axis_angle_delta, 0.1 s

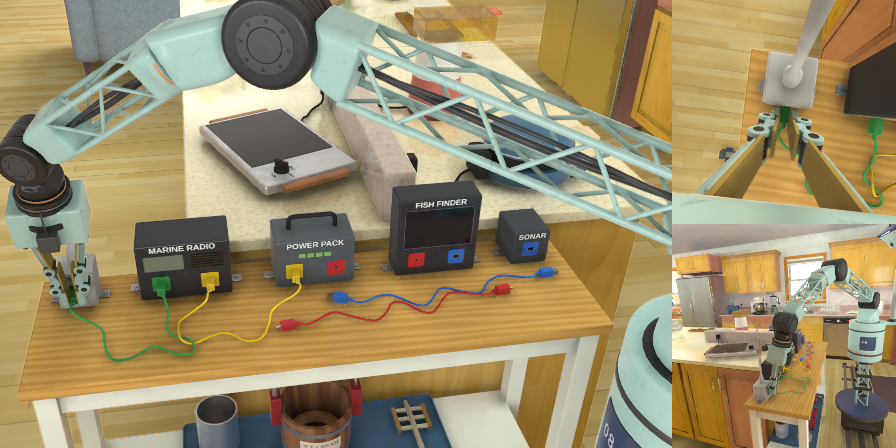R 949 -538 58, -1 -23 -97, -100 1 0, 14. Base. Camera 695 669 916, -17 -83 -53, -98 19 1

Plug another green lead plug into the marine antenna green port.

position: 0.0 -0.3 0.0; rotation: -0.96 -0.27 -0.02 1.4; gripper: 0.0
base: 0.0 0.0 -0.1
